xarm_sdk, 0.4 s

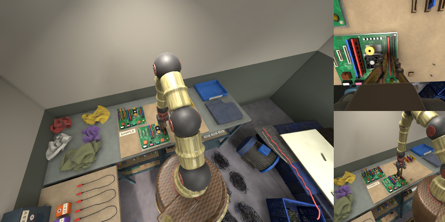R 474 -167 67, 0 0 -100, -36 -93 0, 13. Base. Camera 37 143 1044, 46 -37 -81, -63 -78 0
arm.set_servo_cartesian([473.7, -167.2, 67.2, -179.9, -0.1, -21.2])
arm.set_gripper_position(84)
base.move(0.0, 0.0, 0.0)

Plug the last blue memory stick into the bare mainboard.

arm.set_servo_cartesian([503.8, -204.8, 96.6, -179.8, -0.1, -21.2])
arm.set_gripper_position(135)
base.move(-0.1, 0.0, 0.0)
